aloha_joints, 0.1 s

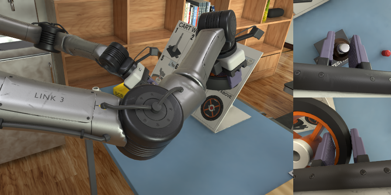R joints 71 29 -55 72 -130 84 32, 726 -246 233, 47 -1 -88, -1 -100 0, 31. L joints 61 18 -77 94 -149 54 43, 601 -56 122, 61 -46 -64, -61 -80 0, 27. Torso joints 382. Base. Camera 187 -688 556, 45 73 -52, 86 -50 4
[1.070, 0.319, -1.341, 1.635, -2.595, 0.948, 0.751, 0.29, 1.246, 0.510, -0.962, 1.251, -2.270, 1.469, 0.562, 0.33, 0.382, 0.000, 0.000, 0.000]

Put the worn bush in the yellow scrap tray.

[1.128, 0.322, -1.309, 1.678, -2.530, 1.019, 0.740, 0.00, 1.246, 0.512, -0.956, 1.251, -2.263, 1.466, 0.562, 0.00, 0.382, 0.000, 0.000, 0.000]
